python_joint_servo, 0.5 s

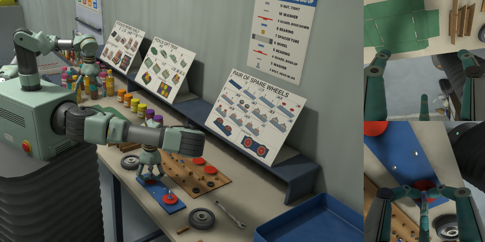R joints 80 67 -107 136 -138 90 128, 317 -295 20, 0 0 -100, -14 99 0, 16, tips 0 -17 132, 15 7 132, -13 7 132. L joints 108 40 -95 104 -113 114 -64, 478 192 250, 0 0 -100, 0 -100 0, 142, tips 0 82 147, 71 -41 147, -71 -41 147. Torso joints 409. Base. Camera -640 -1026 923, 76 46 -46, 54 -84 4
right.servo_j([1.404, 1.164, -1.862, 2.376, -2.413, 1.567, 2.238])
right.gripper.move(0.016)
right.move_thumb(0.000, -0.017, 0.132)
right.move_index(0.015, 0.007, 0.132)
right.move_middle(-0.013, 0.007, 0.132)
left.servo_j([1.882, 0.697, -1.653, 1.814, -1.972, 1.994, -1.115])
left.gripper.move(0.142)
left.move_thumb(0.000, 0.082, 0.147)
left.move_index(0.071, -0.041, 0.147)
left.move_middle(-0.071, -0.041, 0.147)
torso.move(0.409)
base.move(0.000, 0.000, 0.000)

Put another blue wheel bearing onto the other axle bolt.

right.servo_j([1.402, 1.165, -1.863, 2.375, -2.414, 1.566, 2.237])
right.gripper.move(0.024)
right.move_thumb(0.000, -0.020, 0.132)
right.move_index(0.018, 0.009, 0.132)
right.move_middle(-0.018, 0.010, 0.132)
